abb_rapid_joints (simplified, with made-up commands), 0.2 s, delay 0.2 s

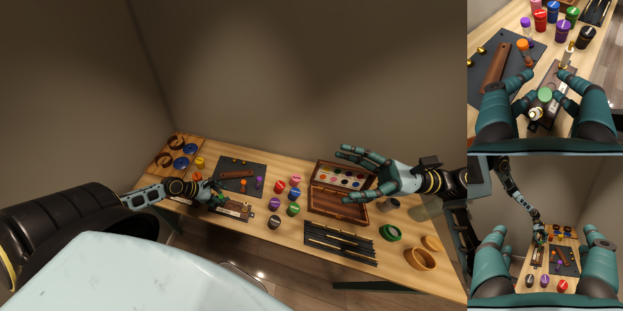R joints 33 38 -23 89 128 -89 8, 446 -113 410, -26 96 -12, 95 28 15, 112, tips 19 -66 131, 19 66 131, -19 66 131, -19 -66 131. L joints -34 49 -5 115 79 -31 34, 364 217 112, 49 -59 -64, -77 -64 0, 33, tips 19 25 131, 19 -24 131, -19 -19 129, -19 19 129. Torso joints 914. Base. Camera 120 36 748, 56 30 -78, 47 -88 0
T_ROB_R: MoveAbsJ [32.9,38.0,-22.9,89.0,128.4,-89.3,8.3], v10, fine, tool0;
T_ROB_R: g_MoveTo 111.7;
T_ROB_R: Set_thumb [18.6,-65.8,131.2];
T_ROB_R: Set_index [18.6,65.7,131.2];
T_ROB_R: Set_middle [-18.6,65.7,131.2];
T_ROB_R: Set_ring [-18.6,-65.7,131.2];
T_ROB_L: MoveAbsJ [-34.5,49.0,-5.2,115.1,79.1,-30.8,34.1], v10, fine, tool0;
T_ROB_L: g_MoveTo 33.1;
T_ROB_L: Set_thumb [18.6,24.8,130.7];
T_ROB_L: Set_index [18.6,-24.5,130.9];
T_ROB_L: Set_middle [-18.6,-19.5,129.1];
T_ROB_L: Set_ring [-18.6,19.3,129.1];
Set_torso [913.6];
Set_base [0.0,0.0,0.0];

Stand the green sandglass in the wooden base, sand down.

T_ROB_L: MoveAbsJ [-35.3,49.7,-4.1,116.6,78.5,-31.0,35.8], v30, fine, tool0;
T_ROB_L: g_MoveTo 34.5;
T_ROB_L: Set_thumb [18.6,25.0,130.6];
T_ROB_L: Set_index [18.6,-25.1,130.8];
T_ROB_L: Set_middle [-18.6,-24.4,130.6];
T_ROB_L: Set_ring [-18.6,24.8,130.6];
